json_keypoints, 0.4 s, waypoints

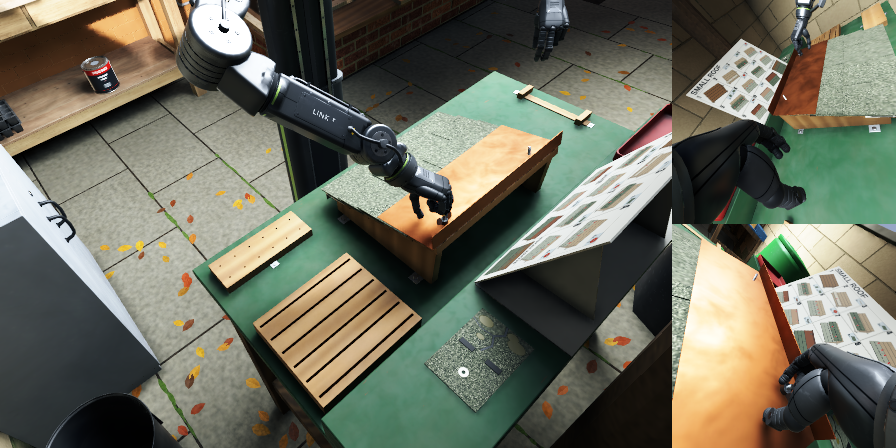R 547 -178 961, 19 0 -98, 69 71 13, 22, tips 13 13 104, 14 58 105, 5 36 62, -8 34 56, -18 33 50. L 409 336 1037, 0 0 -100, -71 70 0, 45, tips 12 -10 105, 20 -68 105, 5 -68 105, -8 -34 55, -17 -33 50. Base. Camera 899 -661 1625, -53 37 -76, 64 76 -8
{"right": {"points": [524.2, -177.9, 1079.0, 532.8, -192.7, 958.4, 561.6, -163.3, 964.0], "thumb": [13.2, 13.2, 104.4], "index": [13.8, 58.4, 104.9], "middle": [5.4, 36.2, 62.4], "ring": [-8.4, 33.6, 55.5], "little": [-17.5, 33.0, 49.8]}, "left": {"points": [409.4, 335.8, 1157.1, 386.0, 358.8, 1037.2, 432.1, 313.2, 1037.0], "thumb": [12.1, -10.4, 104.7], "index": [20.1, -67.8, 105.3], "middle": [5.2, -67.9, 105.3], "ring": [-8.0, -33.8, 55.3], "little": [-17.5, -32.7, 50.2]}, "base": [0.0, 0.0, 0.000]}

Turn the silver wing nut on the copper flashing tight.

{"right": {"points": [541.4, -198.1, 1081.9, 548.4, -214.5, 961.0, 579.9, -181.1, 967.2], "thumb": [13.3, 13.8, 104.4], "index": [12.3, 69.3, 105.4], "middle": [5.4, 36.1, 61.6], "ring": [-8.5, 33.5, 54.8], "little": [-17.3, 33.0, 50.0]}, "left": {"points": [409.6, 335.8, 1156.8, 386.2, 358.8, 1037.0, 432.2, 313.3, 1036.7], "thumb": [12.2, -11.3, 104.7], "index": [20.1, -67.3, 105.1], "middle": [5.2, -68.1, 105.4], "ring": [-8.0, -33.8, 55.2], "little": [-17.3, -32.6, 50.2]}, "base": [0.4, 0.1, 0.000]}
